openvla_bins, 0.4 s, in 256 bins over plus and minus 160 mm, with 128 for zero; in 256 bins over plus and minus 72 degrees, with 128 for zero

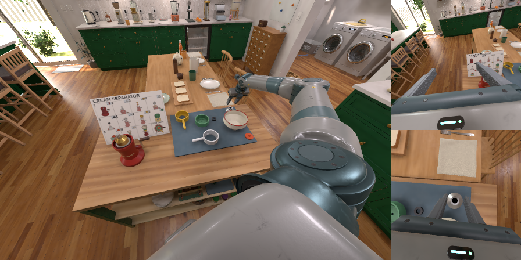R 281 -212 1008, -6 31 95, 99 -10 10, 52. L -559 -38 173, -31 -30 90, 94 -23 25, 128. Base. Head -36 48. Camera 721, 0 -67 -75

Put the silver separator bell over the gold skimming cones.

128 131 131 128 128 128 103 128 128 128 128 128 128 255 128 128 128 128 128
